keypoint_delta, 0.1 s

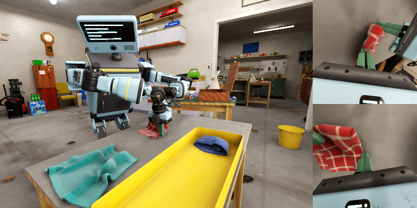R 21 287 719, 8 99 11, 81 0 -59, 0. L 6 257 825, -38 77 -52, -45 -64 -62, 3. Base. Camera 302, 0 18 98, 100 2 0

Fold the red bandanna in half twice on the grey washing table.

R500502500 L503502503 B500500500
